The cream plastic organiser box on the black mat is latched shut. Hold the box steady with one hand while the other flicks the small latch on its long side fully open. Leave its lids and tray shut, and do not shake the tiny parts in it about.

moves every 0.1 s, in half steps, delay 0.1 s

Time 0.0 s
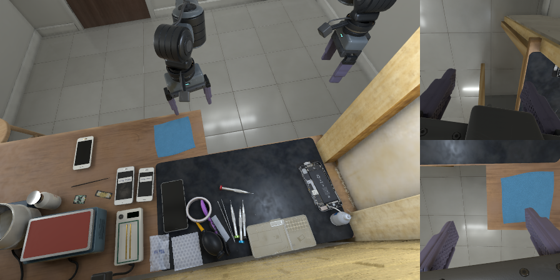C563 R480628350505600496405503468094e476581440 L590627380494600494497494400094e594583473

hold
B502497499
B508490495
B516481490
B523471485
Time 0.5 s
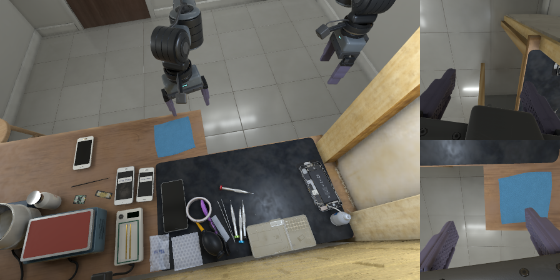C563 R477628348505600496405503469094e474581439 L587628377494600495496494400094e592583471

B529463481
B534457478
B537453476
B538451475
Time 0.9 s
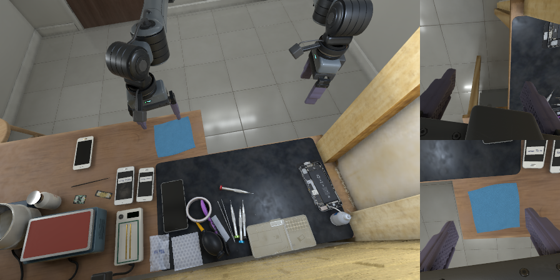C563 R453628336505600495403503475094e458581428 L565628358493600495490494401094e578583453

B538452475
B536455476
B533459479
B528465482
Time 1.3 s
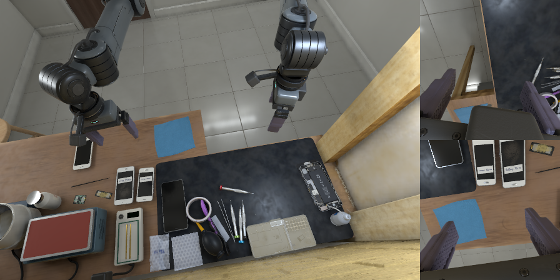C563 R424628323504600495402503483094e436581415 L537627336493600495482494402094e557583430

B522472485
B515481490
B507491495
hold
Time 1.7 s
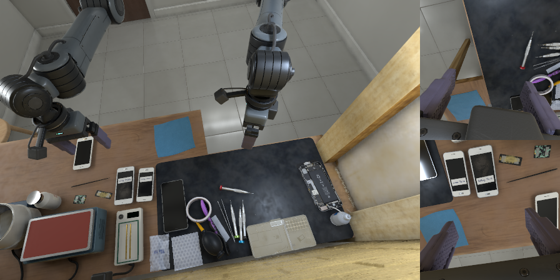C563 R407628317504600495401503487094e421581407 L521627326493600496478494403094e543583417

hold
hold
hold
hold
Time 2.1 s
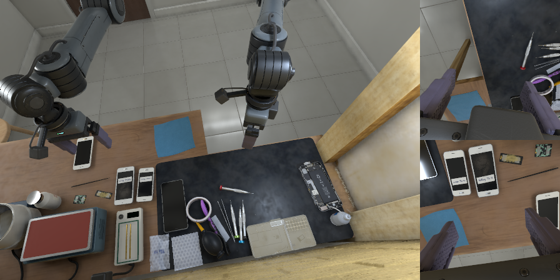C563 R408628317504600495401503487094e421581407 L521627326493600496478494403094e542583417

hold
R510492495495492502500 L501494496496502499500
R520484490492484506496 L503486492492504497500
R530480487489476507500 L505478491491506497500
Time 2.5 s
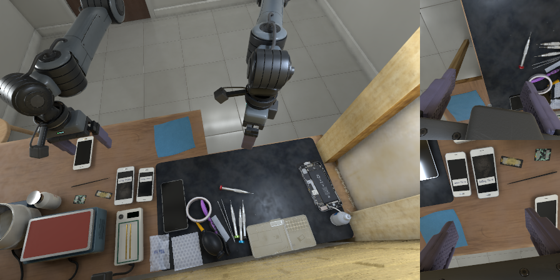C563 R409627317503600493402502482094e421581408 L521626325493600494477492403094e543583417

R536474483485470507494 L506474489488508498496
R538472481484470509500 L506474487486510497500
R539472484484470509500 L506474487487508495494
R537472483485470507500 L505474487489508496500
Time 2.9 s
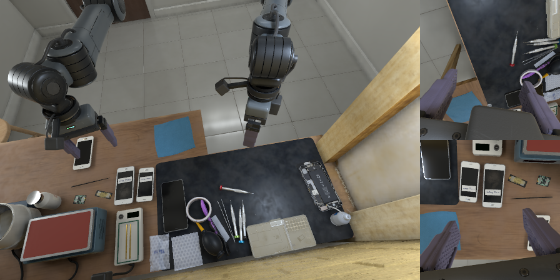C563 R417621313499598482408492462088e421581410 L523621323495599485471484406088e546583418

R538470481485468507496 L505474487488508498500
R539470479484468509500 L506474487486508497500
R540472482484470509500 L506474487486508497497
R539472484485470507500 L505474487488508498500
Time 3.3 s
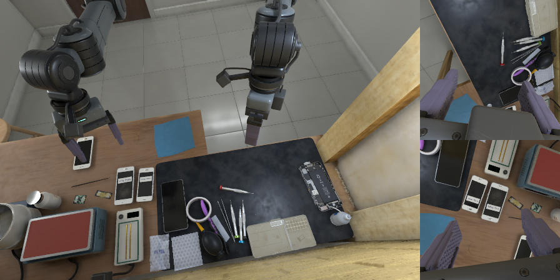C563 R425615309498596471419482444084e421582412 L524616320496597477465477409088e549583418

R540472482485468507495 L505472487487510495500
R540472482484470509500 L505472485487510495500
R540470482482470509500 L506474487488508498497
R540470482484468509500 L505472487486508497500
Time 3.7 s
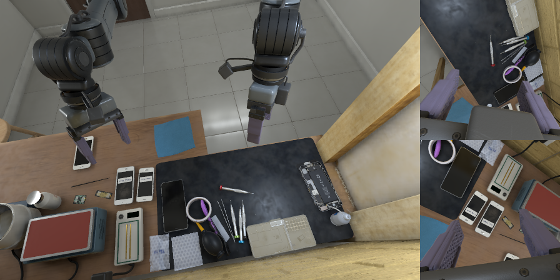C563 R435608305500591458438467429079e421582413 L525609317496594466458468415082e552583419

R542470483485470507496 L505474487487508495500
R543470481485470507500 L506472487487508495500
R542472483484470509497 L505472487486508497497
R541470485484468509500 L504472489488508498500
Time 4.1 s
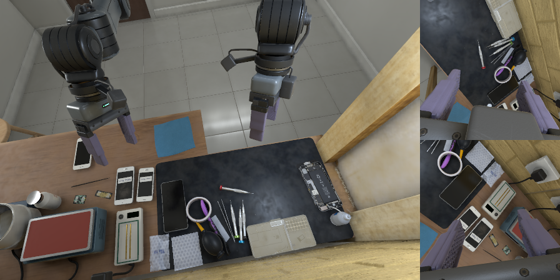C563 R444601301505586448459455421072e424582413 L526603314497590457452461422079e555583419

R539470484485468507500 L504472489489508496500
R542470483485470507500 L505472487486508497500
R544470483482470509496 L505472487486508497497
R541470485484470509500e520498496 L504474489487508495500
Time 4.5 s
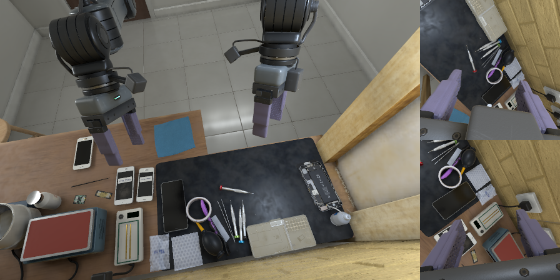C563 R454595297513579440482443420068e428582413 L527596311495585448446454429076e557583419

R541472485485470507500e525496494 L506472487487510495500
R544470483485468507500 L507472486486510497500
R542470487484468509495 L502474488488508498496
R543470485484470509500 L504472489489508496500
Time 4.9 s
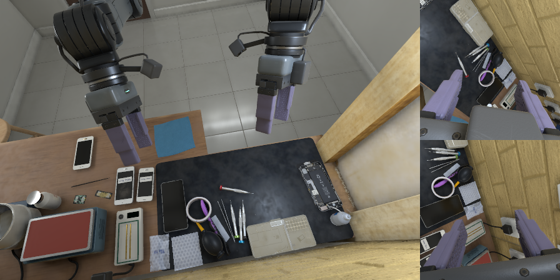C563 R463588293523573435506433426063e434581412 L528590308494580440440449438072e557583420

R539474486485472507500 L506472489489508496500
R524482491490482503500e511496487 L503484492492504499500
Re480500485
R498500499e467502486 L498500499
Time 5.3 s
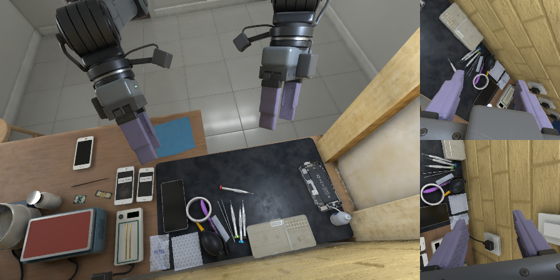C563 R470583291530568434520427434063e438580409 L529586307492576435437446445072e555583421

R503500499500500500497e467500485
R516490495495488502497e485496482 L504490495494502498500
R533478490489476507500e502492475 L503478491491506497497
R536478489489476507500e507492475 L503478491491508497500
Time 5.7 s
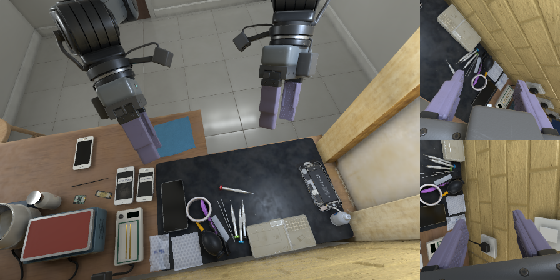C563 R472582290533567434526426438060e432580406 L529584306492574433435445447072e556583421

R526482492490482505500e508494482 L503482492492506499500
R514490496495488502500
L500496500498500499500
hold
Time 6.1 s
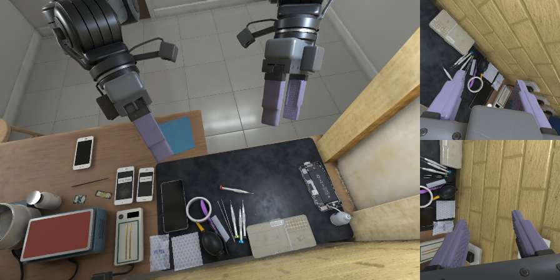C563 R477578289539564434535424446060e434579402 L529581305490571430433443452069e551583422

hold
hold
hold
hold
L500502500
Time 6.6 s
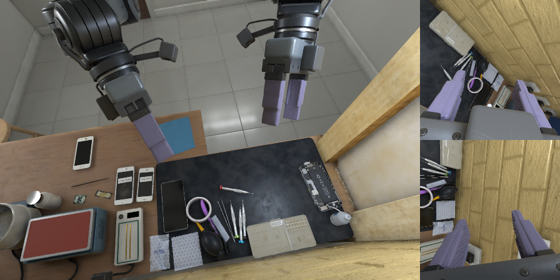C563 R477578289539564434535424446060e434578402 L529581305491571430433443452069e553583422

R500506500e494508500 L500508500e503506499
R500516500e494518500 L500516500e503516499
R500524500e499526502 L500524500e500526500
R500532500e501534503 L500532500e498534499
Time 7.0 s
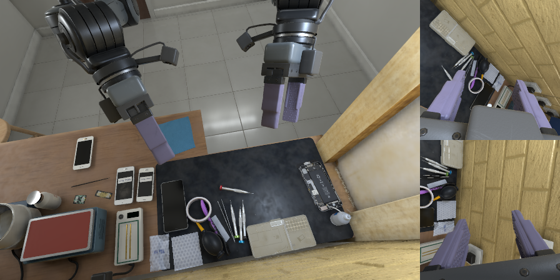C563 R477581289539564434535424446060e433580401 L530584305491571430433444452069e554585422

R500540500e497540503 L500542500e502538501
R500548500e492542504 L500548500e505540504
R500550500e492542504 L500548500e505540504
R500542500e497542503 L500542500e501540503
